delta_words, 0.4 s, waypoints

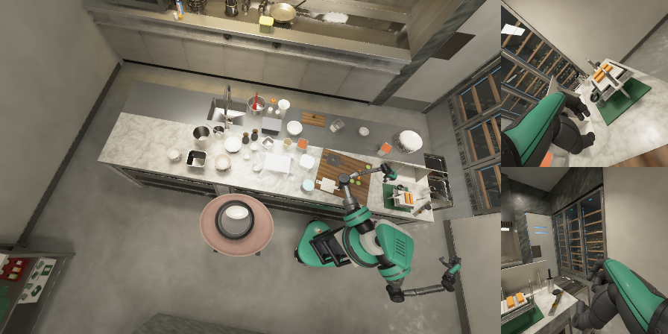R 1537 1605 -38, 13 55 83, 86 -48 18, 27, tips 17 18 107, 16 76 108, 6 44 74, -10 40 66, -22 39 60. L 1300 1689 592, 20 98 8, -95 17 26, 30, tips 15 -24 124, 24 -69 125, 6 -69 125, -10 -40 66, -21 -39 59. Base. Camera 1925, 5 93 37, 100 -5 0

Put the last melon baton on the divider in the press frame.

R right 0 open 1t501500500i500500500m500500500r500500500l500500500 L left 109 down 106 away 77 tipaway 4 cw 4 tipright 1 close 1t500500500i500500500m500500500r500500500l500500500 B500500500
